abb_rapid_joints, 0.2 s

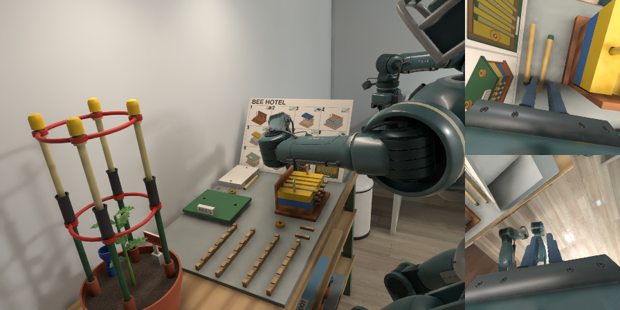R joints 118 63 -102 130 -72 92 65, 328 -228 194, 0 1 -100, 3 -100 -1, 18. L joints 80 10 -86 61 -86 92 -111, 511 29 40, -24 -8 -97, -32 95 0, 22. Torso joints 300. Base. Camera -202 807 566, 75 -54 -37, -61 -78 -11
T_ROB_R: MoveAbsJ [118.0,63.1,-101.9,130.3,-71.6,91.6,64.6], vmax, fine, tool0;
T_ROB_R: g_MoveTo 17.5;
T_ROB_L: MoveAbsJ [79.8,10.1,-86.2,60.6,-86.3,92.0,-111.0], vmax, fine, tool0;
T_ROB_L: g_MoveTo 21.5;
Set_torso [299.7];
Set_base [0.0,0.0,0.0];

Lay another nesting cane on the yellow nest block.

T_ROB_L: MoveAbsJ [78.8,9.9,-86.6,60.0,-86.9,90.9,-111.5], vmax, fine, tool0;
